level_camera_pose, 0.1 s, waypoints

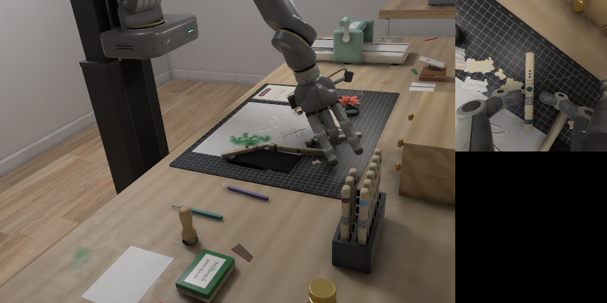R 212 511 967, 31 95 -4, 7 -7 -100, 29, tips 0 -27 158, 30 124 157, 0 25 160, -30 123 159. Camera 522, -5 47 88, 99 11 0
R553628492531595496507493400029t500500500i500500500m500500500r500500500

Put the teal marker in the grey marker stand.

R553628492531595496507493400024t500503500i500500501m500495500r500503498
